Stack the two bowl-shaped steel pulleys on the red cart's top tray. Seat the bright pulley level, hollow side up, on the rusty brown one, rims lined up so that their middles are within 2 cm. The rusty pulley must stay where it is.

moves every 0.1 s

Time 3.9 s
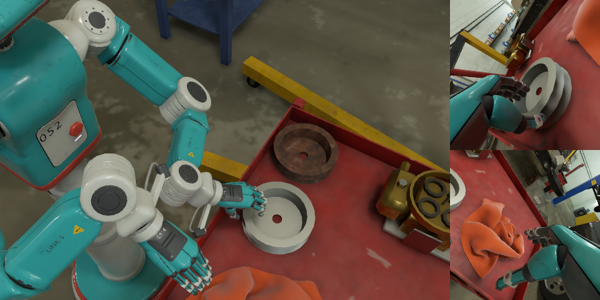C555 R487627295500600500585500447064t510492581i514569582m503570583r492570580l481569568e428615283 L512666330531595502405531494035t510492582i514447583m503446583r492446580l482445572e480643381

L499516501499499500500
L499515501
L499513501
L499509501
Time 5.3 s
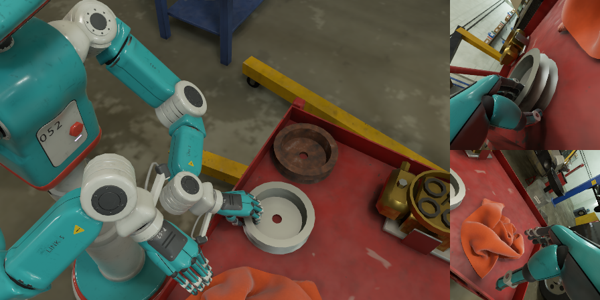C555 R487627295500600500585500447064t510492581i514569582m503570583r492570580l481569568e428615283 L512673330531595502405531493021t510485582i514454583m503454583r492454580l482447572e478646382

Lt500495500i500505500m500505500r500505500
Lt500495500i500505500m500505500r500505500
Lt500496500i500501500m500501500r500501500
Lt500499499i500502499m500501499r500501500
Lt501488496i500507498m500504498r500503499l500501500
Lt502477490i499514495m500508497r500505498l500502500
Lt504471485i499517493m500510496r501506498
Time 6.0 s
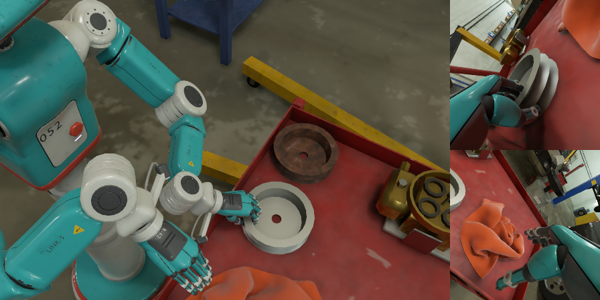C555 R487627295500600500585500447064t510492581i514569582m503570583r492570580l481569568e428615283 L512673330531595502405531493011t510480582i514459583m503458583r492457581l482447572e478646382

Ll500502500
Li500517493m501510496l500502500
Ll500502500
Li500517492l500502500
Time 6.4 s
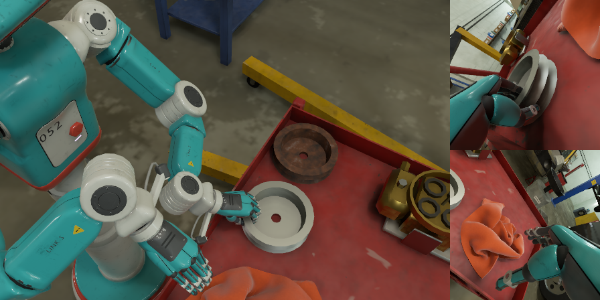C555 R487627295500600500585500447064t510492581i514569582m503570583r492570580l481569568e428615283 L512673330531595502405531493009t510479582i511459583m503459583r492458580l482449572e478646382

Lr500505498l500502500
hold
L499495501e504496498
L499487500501500499500t501472484i495516492l500502500
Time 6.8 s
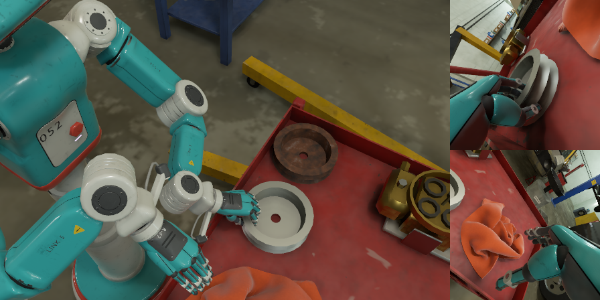C555 R487627295500600500585500447064t510492581i514569582m503570583r492570580l481569568e428615283 L512672330530595502405530493010t512479582i518460583m503460583r492459580l482450572e478646382

L500477501501499498500
L500469503500497498500
L503465510500495498500
L507462519500493497500t500473485i498519491m500509495l500502500
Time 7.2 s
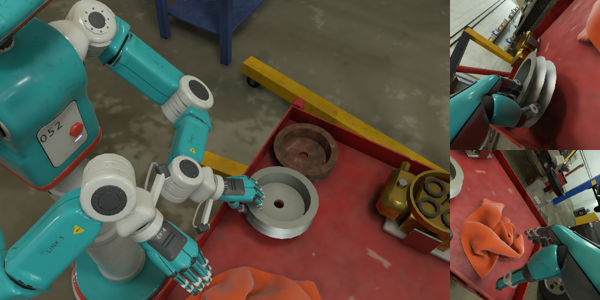C555 R487627295500600500585500447064t510492581i514569582m503570583r492570580l481569568e428615283 L513659332532595504406532488010t512479581i515458583m503459583r492459580l482452572e481642381

L513467528501492497500
L518478537501492497500e511490523
L520488542501492496500e508492530
L521495544501493496500e505495533
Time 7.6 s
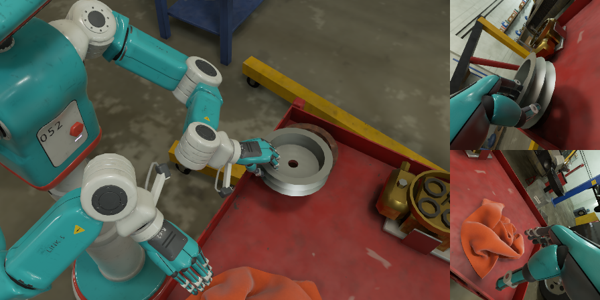C555 R487627295500600500585500447064t510492581i514569582m503570583r492570580l481569568e428615283 L522652348535593509409536478010t512479582i514458583m502460583r492459580l482453572e485638391

L520500541501495497500e501496532
L517504536e499496529
L513505530
L510506523
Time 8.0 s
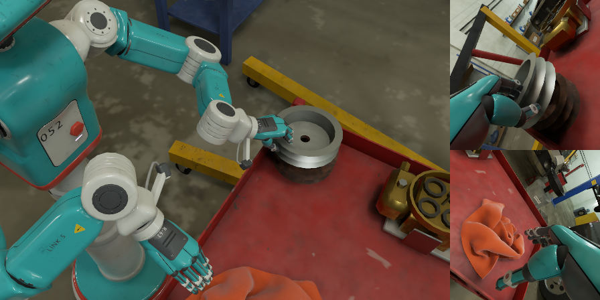C555 R487627295500600500585500447064t510492581i514569582m503570583r492570580l481569568e428615283 L529654363536593510411537475010t512479582i514458583m502460583r492459580l482453572e485637404

L506505515t499473485m501509495r500503499l501501500
hold
hold
L498498500
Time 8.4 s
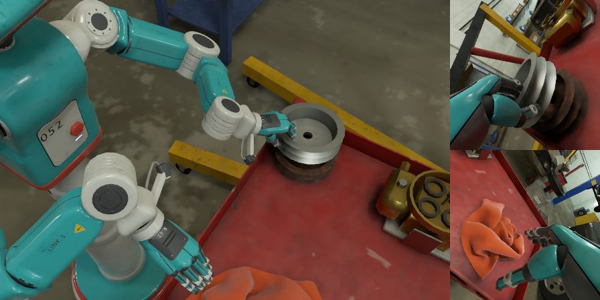C555 R487627295500600500585500447064t510492581i514569582m503570583r492570580l481569568e428615283 L531655365536593510411537475010t511479581i514458583m502460583r491459580l483453572e484637408

hold
L499501499502499498500
L499506496503499498500
L499509495504500499500
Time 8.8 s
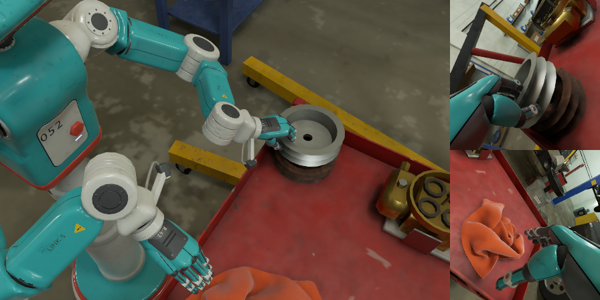C555 R487627295500600500585500447064t510492581i514569582m503570583r492570580l481569568e428615283 L531658364536592513411538475010t511479581i514458583m502460583r491459580l483453572e484637407

L499510496505500499500
L499509498504500499500t499473486r501504499
L499508499503500499500
L499507500
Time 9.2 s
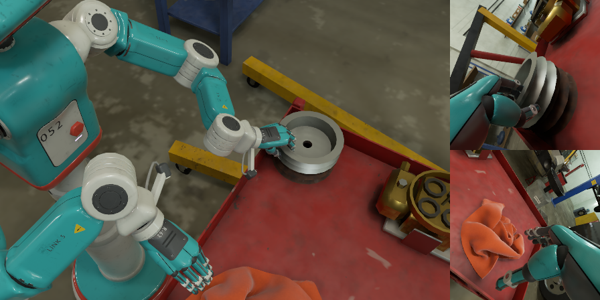C555 R487627295500600500585500447064t510492581i514569582m503570583r492570580l481569568e428615283 L532663364537591517411540477010t511479582i514459583m502459583r492459580l483453572e484639404

L498505500
L498502500m501510495l499500500
hold
hold
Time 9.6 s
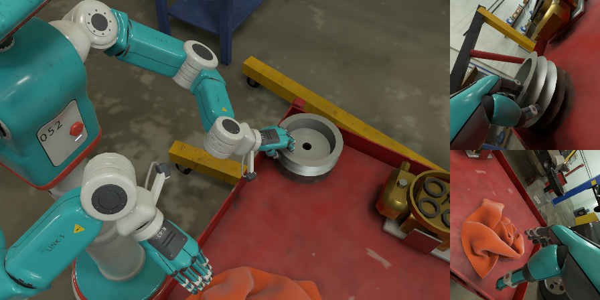C555 R487627295500600500585500447064t510492581i514569582m503570583r492570580l481569568e428615283 L531664364537591517411540477010t511479582i514459583m503459583r492459581l483452572e483640404

L499500500500500500500t498479490i499514494m500507496r500504499
Lt499492498i499505499m500503499r500501500
Lt500501500i500499500m500499500r500499500l500499500
Lt500503500i500497500m500497500r500497500l500497500
Lt500505500i500496500m500495500r500495499l500496500
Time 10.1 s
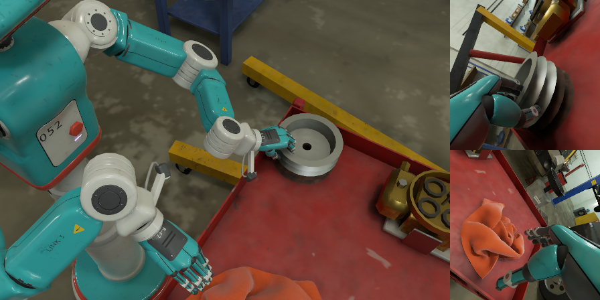C555 R487627295500600500585500447064t510492581i514569582m503570583r492570580l481569568e428615283 L531664364536592517411539477014t511481582i514456583m503457584r492457581l482451572e483640404

Lt500511500i500490499m500489499r500491499l500491500
Lt500512500i500492499m500492499l500495500
Lt500506500r500495500l499500500
Li500499500l499502500
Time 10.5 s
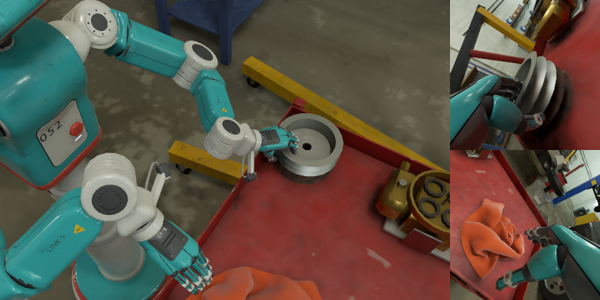C555 R487627295500600500585500447064t510492581i514569582m503570583r492570580l481569568e428615283 L532664364536592517411540477034t510492582i514448582m503448582r492448580l482445572e483640404

Lt500498500l500502500
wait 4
L498499500
hold
hold
L499499500
hold
L499498500t499506500i499494500m499494500r500494500l500495500
L499491501t499518500i499483500m499482501r500482500l500486496
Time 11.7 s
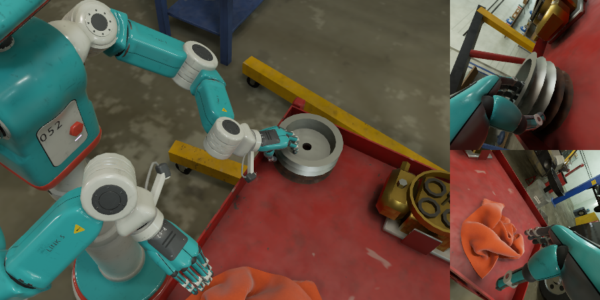C555 R487627295500600500585500447064t510492581i514569582m503570583r492570580l481569568e428615283 L531663363536592517411540477038t510493582i514444583m503445583r492445580l482443572e483640404

L498482501i500485500m500483500l500487495
L498475501
L497470501i500497499l499496498
L492464501e509486499
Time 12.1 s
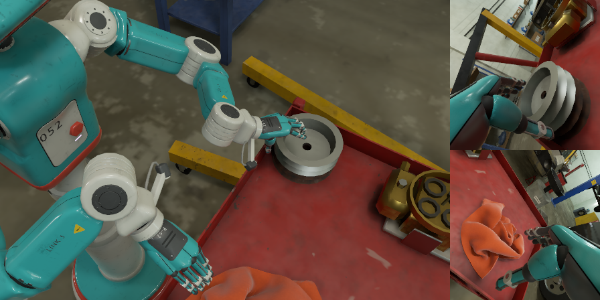C555 R487627295500600500585500447064t510492581i514569582m503570583r492570580l481569568e428615283 L531652364536592517411540477063t509507581i514431582m503430583r492430580l482433568e485637404

L488462500500500499500l499498499
L486470500
L485480496499502499500e509480499
L485486496e515456505
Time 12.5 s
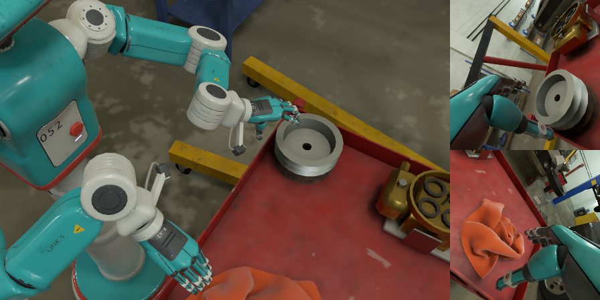C555 R487627295500600500585500447064t510492581i514569582m503570583r492570580l481569568e428615283 L525641362538591516411541479063t509508581i514432582m503430582r492430580l481431568e489630404

L485489500500500500500e514446506
L483490504500498501500e508450502
L478489502e504455495
L481491502e502465495
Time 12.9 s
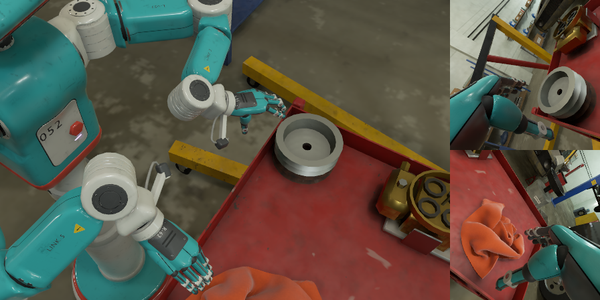C555 R487627295500600500585500447064t510492581i514569582m503570583r492570580l481569568e428615283 L518637363538591516411540478063t509508581i514432582m503430582r492430580l481431568e493609406

L490495501501499500500e501483496
Le501496497
L499500500
hold
